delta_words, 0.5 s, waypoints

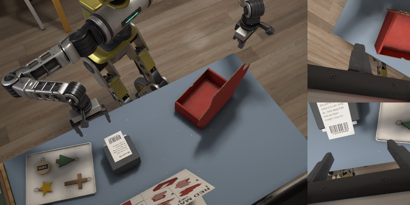R -272 1081 474, 14 98 -17, -88 4 -47, 110. L 336 1022 813, 0 100 1, -67 0 -75, 0. Base. Camera 1235, -3 88 47, 100 4 0

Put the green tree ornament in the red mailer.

R left 187 up 24 near 50 tipaway 6 cw 10 tipleft 5 L away 1 tipaway 0 open 1 B500500500
